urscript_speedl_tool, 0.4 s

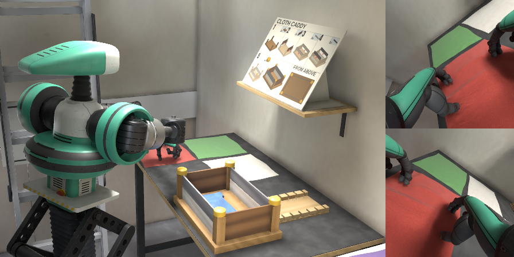R -103 840 1956, -2 99 11, 93 -2 37, 56, tips 15 12 124, 24 82 125, 6 83 125, -10 40 66, -22 39 59. L -161 838 2112, 5 99 -9, -93 1 -37, 56, tips 15 -11 125, 24 -82 126, 6 -82 126, -10 -40 65, -21 -39 59. Base. Camera 1660, 1 34 94, 100 -2 0

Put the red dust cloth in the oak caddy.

speedl(in_tool([0.000, 0.000, 0.006, 0.00, 0.00, 0.00]), a=5) # right
rq_move(99) # right
set_thumb([0.000, 0.000, 0.000]) # right
set_index([0.000, 0.000, 0.000]) # right
set_middle([0.000, 0.000, 0.000]) # right
set_ring([0.000, 0.000, 0.000]) # right
set_little([0.000, 0.000, 0.000]) # right
speedl(in_tool([-0.001, 0.000, 0.006, 0.00, 0.00, 0.00]), a=5) # left
rq_move(99) # left
set_thumb([0.000, 0.000, 0.000]) # left
set_index([0.000, 0.000, 0.000]) # left
set_middle([0.000, 0.000, 0.000]) # left
set_ring([0.000, 0.000, 0.000]) # left
set_little([0.000, 0.000, 0.000]) # left
set_base([0.000, 0.000, 0.000])
